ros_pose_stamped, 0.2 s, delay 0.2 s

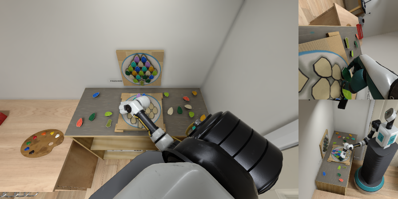R 500 -224 38, 48 -26 -84, 44 90 -3, 25, tips 15 19 124, 15 75 125, 7 44 71, -10 40 63, -22 40 57. Base. Head -40 52. Camera 48 -52 746, 47 -40 -79, -64 -77 0
pose: {position: {x: 0.5004, y: -0.2239, z: 0.0376}, orientation: {x: 0.211, y: 0.936, z: -0.078, w: 0.272}}
gripper: {position: 0.0249}
thumb: {thumb_x: 0.0147, thumb_y: 0.0194, thumb_z: 0.1239}
index: {index_x: 0.0147, index_y: 0.0750, index_z: 0.1253}
middle: {middle_x: 0.0067, middle_y: 0.0436, middle_z: 0.0714}
ring: {ring_x: -0.0098, ring_y: 0.0401, ring_z: 0.0633}
little: {little_x: -0.0217, little_y: 0.0405, little_z: 0.0567}
base: {forward: 0.0000, left: 0.0000, turn_left: 0.000}
head: {pan: -0.699, tilt: 0.907}

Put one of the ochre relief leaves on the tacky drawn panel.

pose: {position: {x: 0.5003, y: -0.2258, z: 0.0535}, orientation: {x: 0.217, y: 0.934, z: -0.079, w: 0.271}}
gripper: {position: 0.0258}
thumb: {thumb_x: 0.0148, thumb_y: 0.0184, thumb_z: 0.1239}
index: {index_x: 0.0147, index_y: 0.0750, index_z: 0.1254}
middle: {middle_x: 0.0066, middle_y: 0.0436, middle_z: 0.0737}
ring: {ring_x: -0.0098, ring_y: 0.0402, ring_z: 0.0653}
little: {little_x: -0.0216, little_y: 0.0404, little_z: 0.0585}
base: {forward: 0.0000, left: 0.0001, turn_left: 0.000}
head: {pan: -0.698, tilt: 0.906}
